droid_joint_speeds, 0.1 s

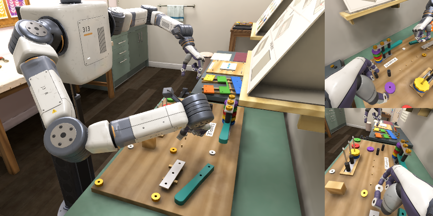R joints 48 30 -46 82 93 -85 -31, 511 -97 110, -41 11 -91, 25 97 0, 8, tips 18 31 107, 18 61 108, 6 45 63, -10 43 56, -22 42 51. L joints 69 89 -80 126 90 -38 28, 434 266 193, -11 -41 -91, -97 26 0, 41, tips 15 -9 125, 15 -85 125, 6 -44 74, -10 -40 66, -21 -39 60. Torso joints 739. Base. Camera 687 -747 567, -32 83 -46, 93 36 -1

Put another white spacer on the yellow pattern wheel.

[0.15, -0.38, -0.24, 0.18, -0.02, -0.27, 0.08, 0.96, -0.010, 0.000, 0.000, 0.000, 0.000, 0.000, 0.000, 0.000, 0.000, 0.001, -0.010, 0.018, 0.006, -0.010, 0.010, 0.00, 0.00, 0.00, -0.01, 0.01, 0.00, -0.01, 0.57, 0.000, 0.000, 0.000, 0.000, 0.000, 0.000, 0.000, 0.000, 0.000, 0.000, 0.000, 0.000, 0.000, 0.000, 0.000, 0.000, 0.000, 0.000, 0.00]
